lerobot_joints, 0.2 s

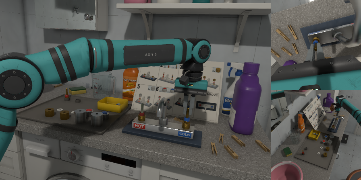R joints 40 21 66 0 93 -45, 680 -518 110, 0 0 -100, -9 100 0, 9. Camera -70 -622 381, 89 38 -26, 40 -91 4
{"j1.pos": 40.0, "j2.pos": 21.3, "j3.pos": 66.0, "j4.pos": 0.1, "j5.pos": 92.5, "j6.pos": -45.0, "grip.pos": 8}

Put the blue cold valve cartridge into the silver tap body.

{"j1.pos": 40.0, "j2.pos": 21.1, "j3.pos": 67.4, "j4.pos": 0.1, "j5.pos": 91.2, "j6.pos": -45.0, "grip.pos": 0}
